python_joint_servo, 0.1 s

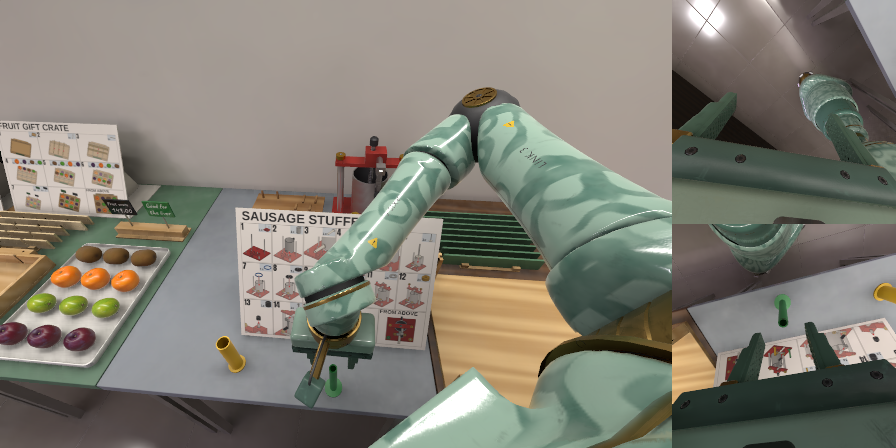R joints 98 32 -118 139 -133 83 -60, 266 -120 157, 2 1 -100, 57 82 2, 50. L joints 137 96 -112 124 152 -139 84, 301 443 342, 1 0 -100, 0 -100 0, 110. Torso joints 405. Base. Camera 116 -41 626, 63 -36 -69, -49 -87 0
right.servo_j([1.709, 0.560, -2.063, 2.423, -2.327, 1.452, -1.046])
right.gripper.move(0.050)
left.servo_j([2.390, 1.672, -1.963, 2.161, 2.644, -2.429, 1.458])
left.gripper.move(0.110)
torso.move(0.405)
base.move(0.000, 0.000, 0.000)

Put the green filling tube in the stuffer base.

right.servo_j([1.697, 0.557, -2.072, 2.414, -2.341, 1.446, -1.043])
